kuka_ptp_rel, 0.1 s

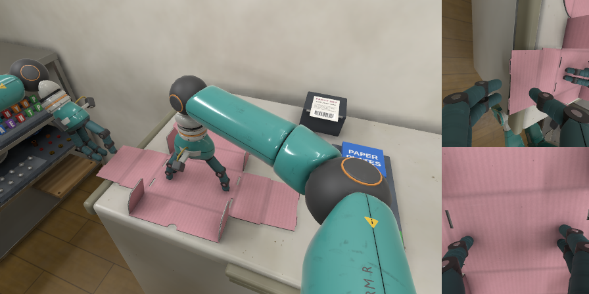R joints 112 30 -69 75 84 -92 -21, 555 24 797, 1 0 -100, 0 100 0, 126, tips 0 -72 145, 12 72 147, -12 71 147. L joints 69 73 -27 85 -73 86 -66, 552 289 812, 0 -54 -84, 1 -84 54, 40, tips 0 29 145, 12 -28 147, -12 -28 146. Torso joints 347. Base. Camera 193 -158 1269, 70 24 -68, 32 -95 0

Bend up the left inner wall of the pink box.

R: PTP_REL {A1 -0.03, A2 0.67, A3 0.20, A4 0.74, A5 0.14, A6 -0.22, A7 0.08}
R: GRIP(109.7)
L: PTP_REL {A1 -0.03, A2 -0.28, A3 -0.21, A4 0.76, A5 -0.33, A6 -0.50, A7 0.76}
